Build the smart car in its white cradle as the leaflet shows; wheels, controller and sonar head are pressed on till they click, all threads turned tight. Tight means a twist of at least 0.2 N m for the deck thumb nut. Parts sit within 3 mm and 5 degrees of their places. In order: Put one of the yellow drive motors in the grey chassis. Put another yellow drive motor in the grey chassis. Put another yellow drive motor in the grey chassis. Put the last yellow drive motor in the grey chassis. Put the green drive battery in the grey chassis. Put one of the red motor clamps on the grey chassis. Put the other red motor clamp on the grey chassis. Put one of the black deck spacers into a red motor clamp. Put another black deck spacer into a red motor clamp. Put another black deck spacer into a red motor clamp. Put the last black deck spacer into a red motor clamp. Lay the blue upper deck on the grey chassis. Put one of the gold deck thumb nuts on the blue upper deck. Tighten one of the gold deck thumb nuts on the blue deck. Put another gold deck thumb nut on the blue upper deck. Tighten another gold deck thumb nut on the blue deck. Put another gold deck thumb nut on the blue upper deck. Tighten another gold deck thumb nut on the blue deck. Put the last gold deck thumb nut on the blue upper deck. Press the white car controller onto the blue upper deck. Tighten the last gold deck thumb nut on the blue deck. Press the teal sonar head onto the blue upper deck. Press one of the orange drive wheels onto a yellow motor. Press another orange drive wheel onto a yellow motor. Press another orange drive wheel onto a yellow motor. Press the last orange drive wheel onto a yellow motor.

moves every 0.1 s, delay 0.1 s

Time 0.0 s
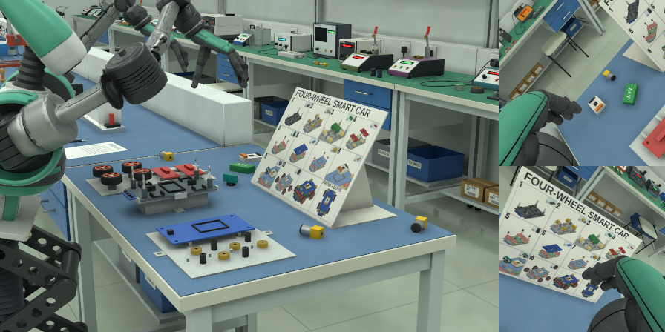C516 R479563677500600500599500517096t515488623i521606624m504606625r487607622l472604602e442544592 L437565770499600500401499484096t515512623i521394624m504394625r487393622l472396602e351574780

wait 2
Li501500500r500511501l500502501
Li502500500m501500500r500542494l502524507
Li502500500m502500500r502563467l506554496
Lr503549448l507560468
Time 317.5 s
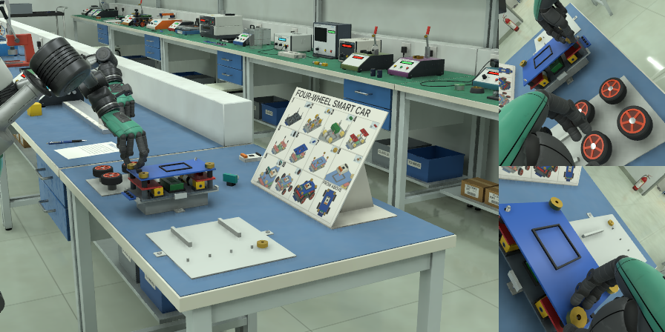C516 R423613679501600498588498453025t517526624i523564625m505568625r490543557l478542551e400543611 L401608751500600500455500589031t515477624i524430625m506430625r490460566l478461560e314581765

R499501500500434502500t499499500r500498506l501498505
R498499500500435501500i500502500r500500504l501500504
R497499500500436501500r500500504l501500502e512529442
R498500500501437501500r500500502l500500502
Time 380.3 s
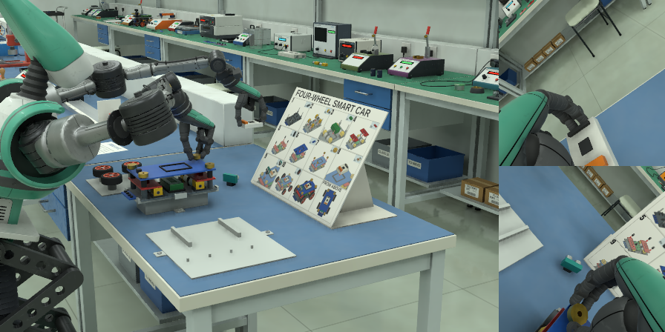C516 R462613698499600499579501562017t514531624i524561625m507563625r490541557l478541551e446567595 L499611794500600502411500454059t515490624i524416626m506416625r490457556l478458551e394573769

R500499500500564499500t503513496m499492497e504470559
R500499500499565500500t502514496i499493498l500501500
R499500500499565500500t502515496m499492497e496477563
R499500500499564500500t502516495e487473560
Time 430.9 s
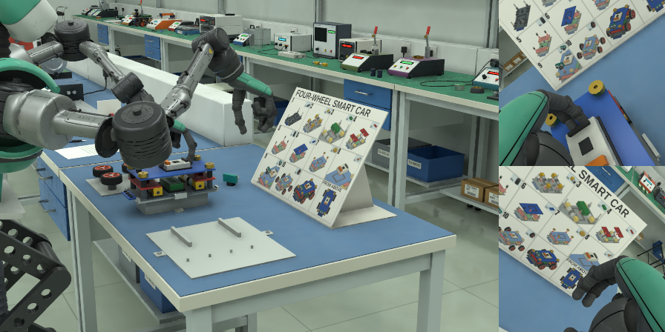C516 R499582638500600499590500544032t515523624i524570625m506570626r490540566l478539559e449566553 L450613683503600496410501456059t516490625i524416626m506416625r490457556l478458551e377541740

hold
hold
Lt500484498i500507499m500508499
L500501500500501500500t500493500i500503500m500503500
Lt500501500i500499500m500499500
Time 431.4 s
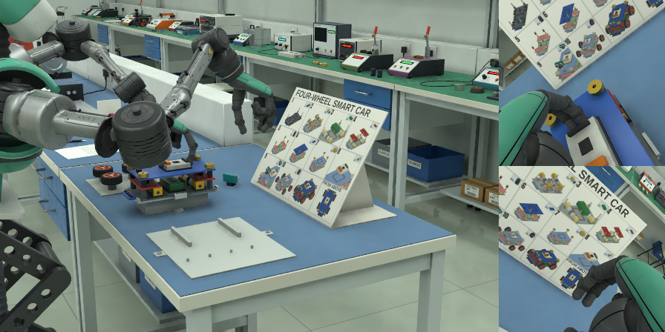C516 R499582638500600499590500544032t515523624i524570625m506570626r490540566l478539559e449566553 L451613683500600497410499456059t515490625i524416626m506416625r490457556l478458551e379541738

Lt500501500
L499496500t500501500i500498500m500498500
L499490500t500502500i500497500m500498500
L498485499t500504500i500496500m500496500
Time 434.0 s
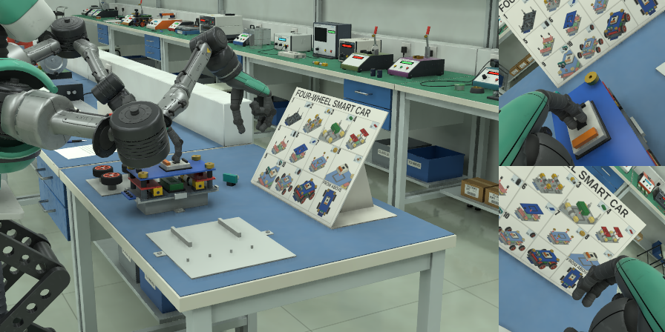C516 R498582638500600499590500544032t515523624i524570625m506570626r490540566l478539559e449566553 L442611678507600498410505456070t515497625i524411625m506412624r490460566l478461559e376540740

L500507500i500496500
L500500500i499500500m500491505
L500494500i500502500
L500489500i500502500m500491502e495493501
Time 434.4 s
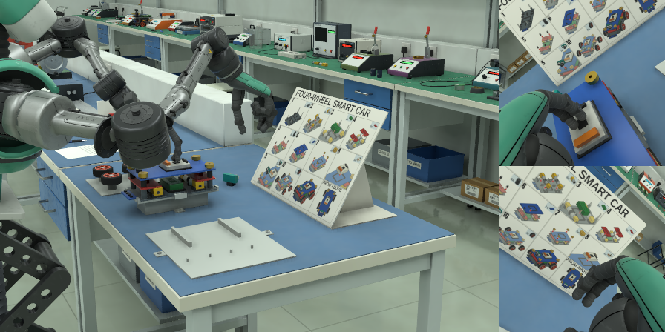C516 R499582638500600499590500544032t515523624i524570625m506570626r490540566l478539559e449566553 L441610678503600497410502456072t515497625i524409625m506411628r490460566l478461559e376539740

L501485501m500496499e494491501
L500488500m500504497
Lm500506497
Lm500505498
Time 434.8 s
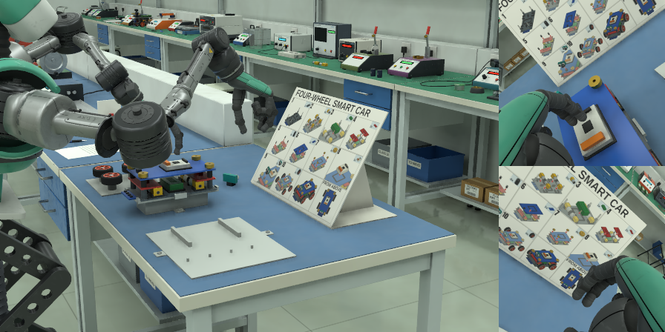C516 R499582638500600499590500544032t515523624i524570625m506570626r490540566l478539559e449566553 L442605678501600495410499456073t515497625i524410625m506407627r490460566l478461559e374536740

hold
L500500500
R499502504t500494500i500506501m500506500 L499498501500501500500t500506500i500494500m500494500
R497506512500498500500t500493500i500507501m500507500 L498494504501502500500
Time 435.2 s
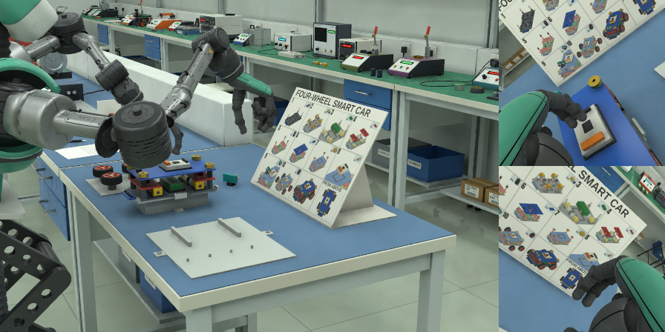C516 R499582638500600499590500544032t515523624i524570625m506571626r490540566l478539559e449566553 L442605678501600495410499457072t515497625i524410625m506410625r490460566l478461559e374536740

R495513526500496500500i500506500 L494494513502506500500
R492521541500493500500 L487497526505512501500
R489527553500491501500 L480504541507519501500e451509527
R488529559500490500500 L475511552509525502500e437515529
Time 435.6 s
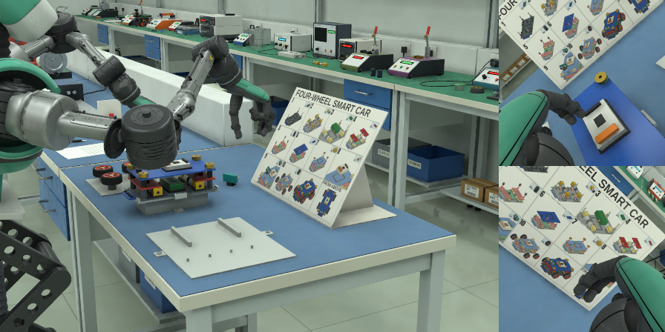C516 R497589650500600499587501550046t515517624i524577625m506577626r490540566l478539559e451568560 L438604685500600500405500467083t515503624i524404625m507404626r490460566l478461559e368537744

R488530561500490500500 L471516558510528502500e425521527
R487530561500490500500 L470518560511529501500
R487530561500491500500e501508546 L470517560511529499500
R488531561501491499500 L469518561511529498500
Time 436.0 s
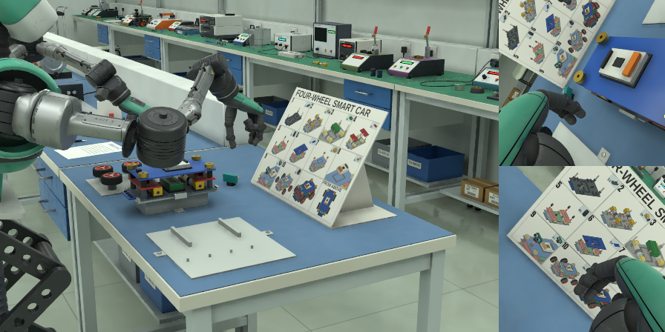C516 R493600675499600498579502562046t515517624i524578625m506577626r490540566l478539559e455573577 L427610709501599513400500505084t515503624i524404625m507404626r490460566l478461559e340545755

R488530560501490499500 L470518560511528497500
R488530559501490500500 L471518559511527497500
R489529558501490500500 L474519554510525497500
R490530559501491500500 L479521544508521497500
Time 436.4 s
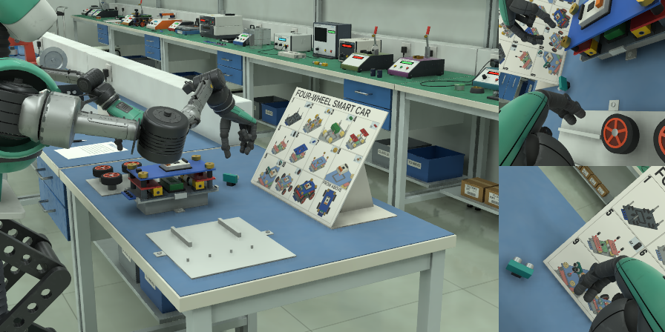C516 R488613699499600498570502572046t515517624i524578625m506577626r490540566l478539559e453576597 L416617733513596524409501542084t515503624i524404625m507404626r490460566l478461559e311560753

R490530556501491499500 L486521530506514498500
R491530548501492499500 L493518515503508499500
R494526535501495499500e481499536 L498512505
R497520519501497500500e488498521
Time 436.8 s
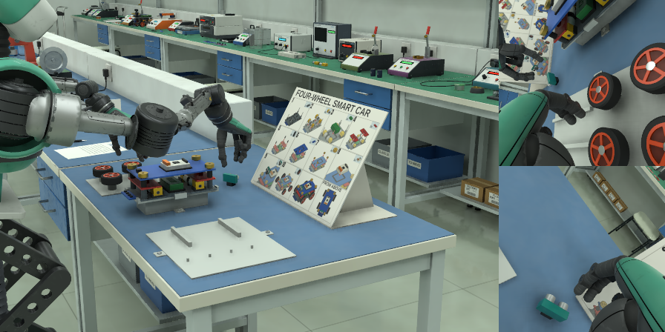C516 R484625720499600498561502579046t515517624i524578625m506577626r490540566l478539559e445578618 L411625744520594527418501557084t515503624i524404625m507404626r490460566l478461559e301565749

R500511507e495498508 L500501500
Re499500501
R500501500
hold
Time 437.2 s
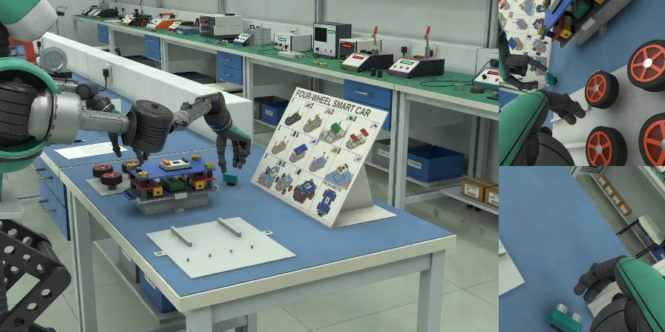C516 R484629723499600499559501581046t515517624i524578625m506577626r490540566l478539559e442577624 L411626744520594527418501557084t515503624i524404625m506404626r490460566l478461559e302564749

hold
R500505500t500503500i500498500m500497500
R500511499t500509500i500492500m500492500
R500515499t500512500i500488500m500487500e500501501
R500515499t500511500i500488500m500487500e500499501
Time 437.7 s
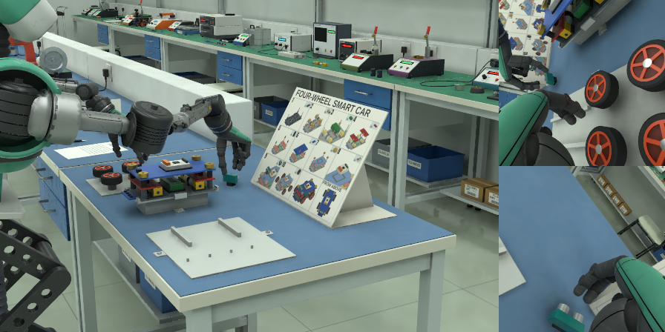C516 R484631723499600499559501581039t515520624i524575625m506574626r490540566l478539559e441578624 L411626744520594527418500557084t515503624i524404625m506404626r490460566l478461559e302564749

R501511500t500502499i500499499m500498499e500498501
R500506500t500507498i499496499m500496498r500500499l501500499
R500503500t501514496i499494498m499494497r500500497l501500497
Rt501516495i499491498m499492497
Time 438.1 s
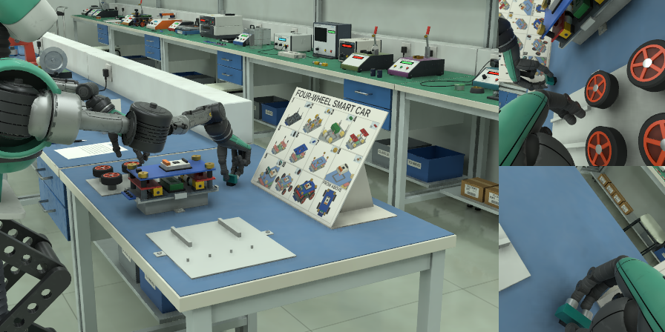C516 R484636723499600499559501581021t515529624i524566625m506564625r490540566l479539559e441578624 L411626744520594527418500557084t515503624i524404625m507404626r490460566l478461559e302565749

Rt501515496r500500497l501500497
Rt501514496r500500497
Rl500500498
Rr500500497l500500498
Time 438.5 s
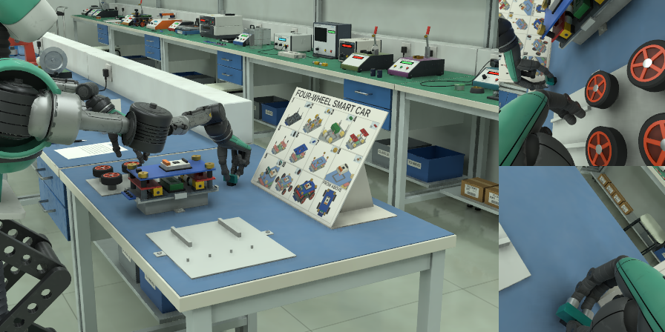C516 R484636723499600499559501581017t515532623i524564625m506563624r491540562l480539555e441578624 L411626744520594527418501557084t515503624i524404625m506404626r490460566l478461559e302565749

hold
R500499500r499501497l500501498
R500494500e502493499
R499486499500499500500
R498475498500496499500m500493498r500501499l500501499
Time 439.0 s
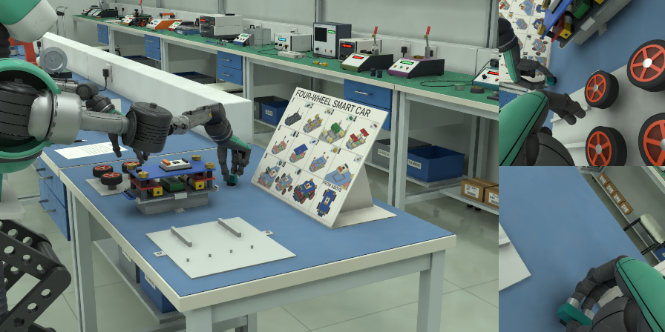C516 R484636723499600499559501580017t515532623i524564625m506563624r490541558l479540552e442577624 L411626744520594527418500557084t515503624i524404625m506404626r490460566l478461559e302565749

R495467495500491500500
R490463490500483500500
R485465484500474500500r500501499l500501499
R481467481500468500500
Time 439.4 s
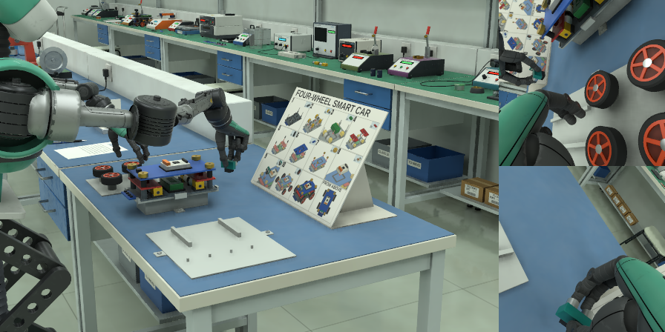C516 R482624722500600499549501587017t515532623i524564625m506563625r490541557l478541551e446573619 L411626744520594527418501557084t515503624i524404625m506404626r490460566l478461559e302565749

R480468480500464500500
R479469480499463500500
R479469479499462501500e505491490
R478472478500463501500
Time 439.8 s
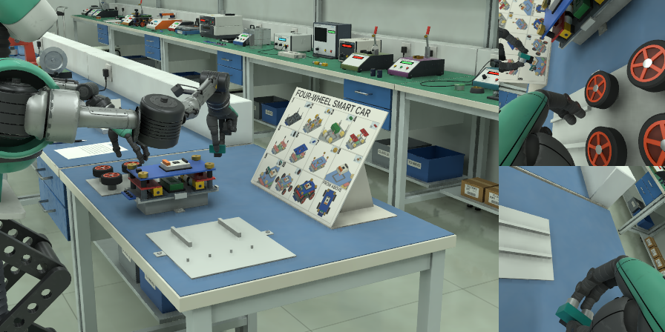C516 R474611714501600499504501600017t515532623i524564625m506563625r490542556l478542551e450572610 L411626744520594527418501557084t515503624i524404625m506404626r490460566l478461559e302565749

R476476477500463501500
R474484474500463501500
R472491473499462501500
R470497471499462501500
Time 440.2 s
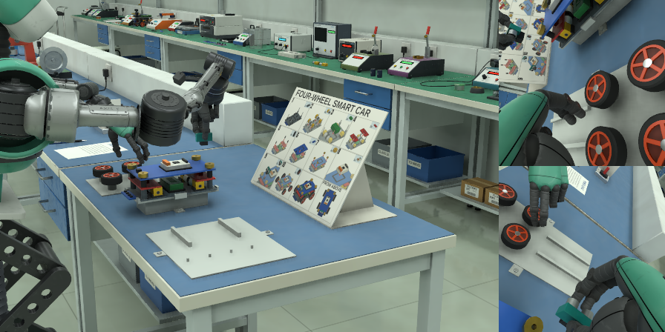C516 R465601705501600500455500589017t515532623i524564625m506563625r490542556l478542551e451570608 L411626744520594527418501557084t515503624i524404625m506404626r490460566l478461559e302565749

R469499470499462501500
R469501469499463501500e501503496
R469501470499463501500
R469500470499463500500
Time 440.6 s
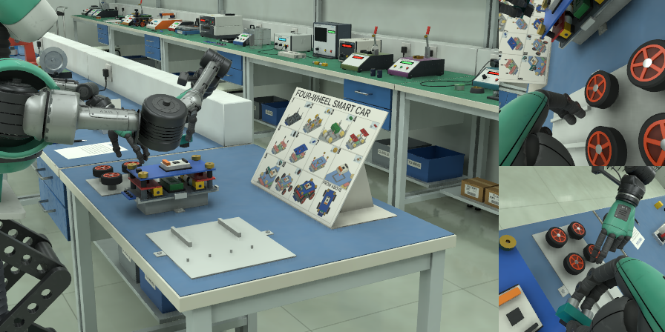C516 R453600693500600500417500555017t515532623i524564625m506563625r490542556l478542551e452572606 L411626744520594527418501557084t515503624i524404625m506404626r490460566l478461559e302565749

R468499470499462501500
R468497470499462501500e501496499
R469497470499463501500e503485497
R470497471499464500500e504477495
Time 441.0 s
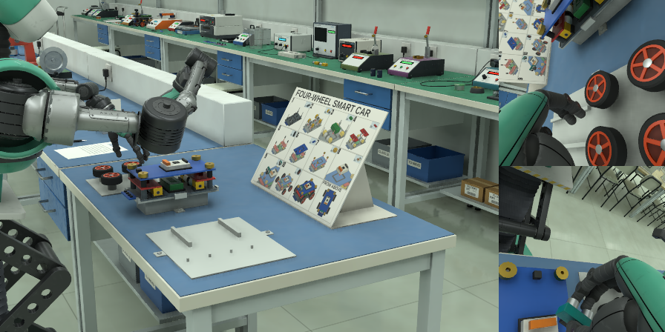C516 R440600682500600501400500507017t515532623i524564625m506563625r490542556l478542551e452572605 L411626744520594527418500557084t515503624i524404625m506404626r490460566l478461559e302565749

R472500473499467500500e504474496
R478508479498474501500e503480496
R485514486498482501500e501488498
R493515493499491501500e500494499 L500499500
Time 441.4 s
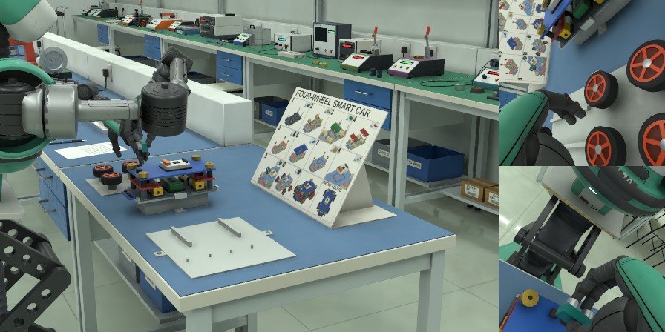C516 R430599672501600500406501466017t515532623i524564625m506563625r490542556l478542551e454563603 L411626744520594527418500557084t515503624i524404625m506404626r490460566l478461559e302565749

R497513497e500496499
Re501498498
R499503500
R500500500
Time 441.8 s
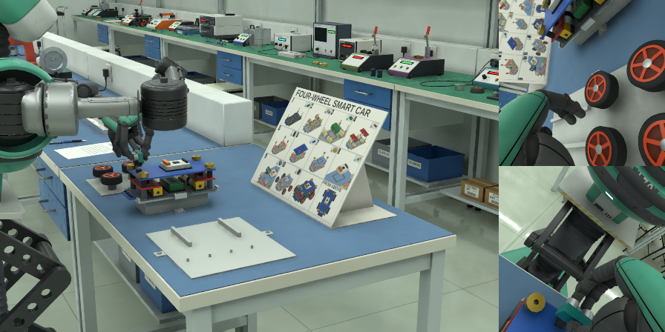C516 R427605669500600499410499456017t515532623i524564625m506563625r490542556l478542551e454561602 L411626744520594528418500557084t515503624i524404625m506404626r490460566l478461559e301565749

hold
hold
R501501500500498501500t501517495i499491498m500491497r500501500 L500506500t500495500i500506500m500505500
R502503500500495501500t502518494m500491496 L500512500t500489500i500512500m500511500
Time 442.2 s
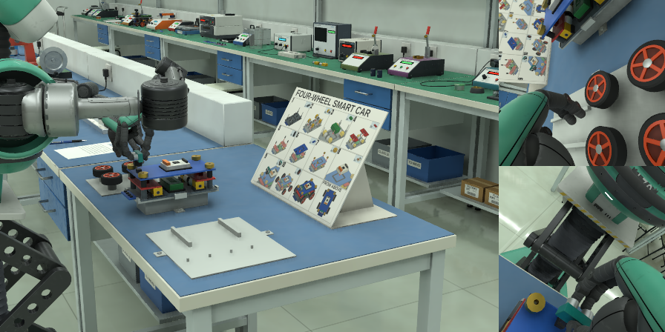C516 R427605669499600499410499456017t515532623i524564625m506563625r490542556l478542551e454561602 L411626744520594527418501557083t515503624i524404625m506404626r490460566l478461559e301565749

R502505500500495501500t502519494i498490497m500490496 L501515500t500489500i500512500m500512500
R502505500500497501500 L501513500t500489500i500512500m500512500
R501504500m499490496 L501510499t500490500i500505500m500505500
R500504500500499500500 L500507499t500497500i500505500m500505500
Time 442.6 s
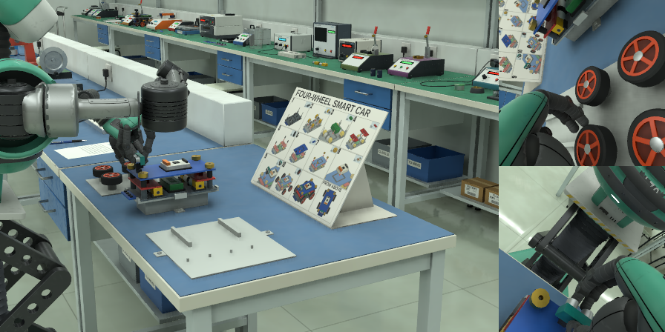C516 R428607670498600499413498451016t515532624i523563625m507563625r490543556l478542551e453563603 L411632744520594528418500557055t515489625i524419625m506419626r490460566l478461559e303565750

R499505500 Lt501498500i500502500m500502499
R500505500 Lt502489499i499506499m500506498r500500497l501499498
R500505500 Lt503480498i499509499m500508498
R500506500 Lt502479497i499510499m500509498r500500497l501499497
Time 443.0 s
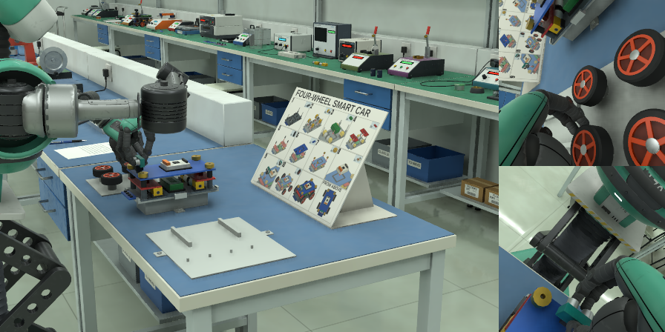C516 R428608669498600499413498450016t515532624i523563625m506562625r490543556l478542551e453563604 L411632744520594528418500557053t514489624i524421625m506421625r490460566l479461559e303564750

Lt502477496i499512498m500511498r500500497
Lr500500497l500500498
Lr500500497l500500498
Lt503478497i499512499r500500497l500500498
L499498500
